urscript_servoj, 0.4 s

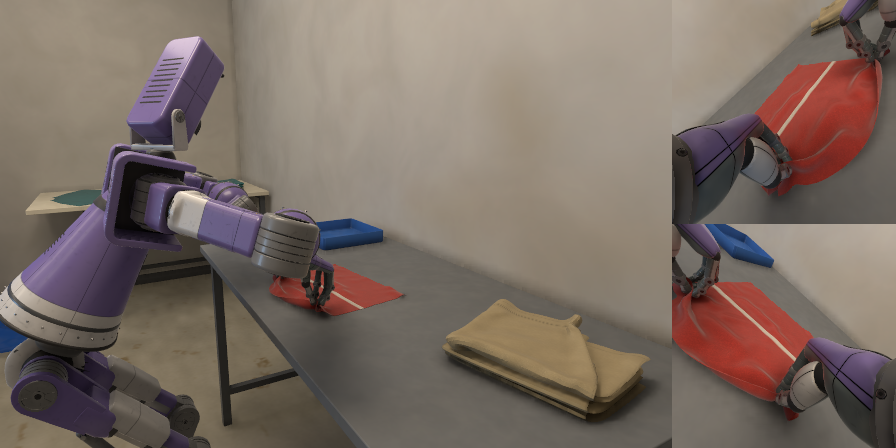R joints 107 64 -95 138 39 -65 67, 427 -148 837, -1 0 -100, 95 31 -1, 0, tips 13 40 124, 17 49 125, 3 49 125, -12 47 122. L joints 105 55 -95 136 36 -70 72, 425 102 827, -2 0 -100, -94 34 2, 0, tips 15 -44 122, 21 -56 125, 4 -54 124, -13 -51 122. Torso joints 360. Base. Camera -15 -1122 1273, 45 87 -22, 89 -46 -1
servoj([1.8657, 1.1220, -1.6644, 2.4043, 0.6788, -1.1299, 1.1620]) # right
rq_move(255) # right
set_thumb([0.013, 0.040, 0.124]) # right
set_index([0.017, 0.049, 0.125]) # right
set_middle([0.003, 0.049, 0.125]) # right
set_ring([-0.012, 0.047, 0.122]) # right
servoj([1.8374, 0.9534, -1.6656, 2.3789, 0.6315, -1.2191, 1.2483]) # left
rq_move(255) # left
set_thumb([0.015, -0.044, 0.122]) # left
set_index([0.021, -0.056, 0.125]) # left
set_middle([0.004, -0.054, 0.124]) # left
set_ring([-0.013, -0.051, 0.122]) # left
set_torso([0.360])
set_base([0.000, 0.000, 0.0000])

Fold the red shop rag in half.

servoj([1.9453, 1.0624, -1.6052, 2.3234, 0.8414, -1.1862, 1.1128]) # right
set_thumb([0.017, 0.060, 0.116]) # right
set_index([0.019, 0.036, 0.120]) # right
set_middle([0.004, 0.043, 0.122]) # right
servoj([1.8894, 0.9246, -1.6180, 2.3348, 0.7358, -1.2755, 1.2524]) # left
set_thumb([0.019, -0.065, 0.112]) # left
set_index([0.020, -0.041, 0.119]) # left
set_middle([0.004, -0.048, 0.122]) # left
set_ring([-0.013, -0.050, 0.122]) # left
set_base([0.000, 0.000, 0.0001])
